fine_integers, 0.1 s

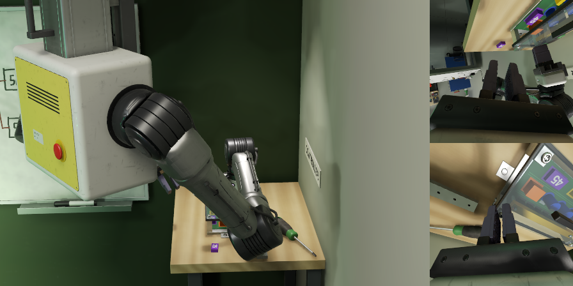R 443 18 67, 0 0 -100, -9 100 0, 8. L 323 167 123, 10 -69 -72, 91 -23 35, 15. Base. Camera -624 -1296 884, 56 75 -34, 80 -61 -2
44307,1804,6725,1419,-31367,-13,766,32342,16658,12324,19992,13593,-4203,1549,0,0,0

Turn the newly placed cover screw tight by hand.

44311,1800,6731,-5933,-30837,-9,0,32362,16630,12318,19988,13591,-4204,1549,-11,-3,1
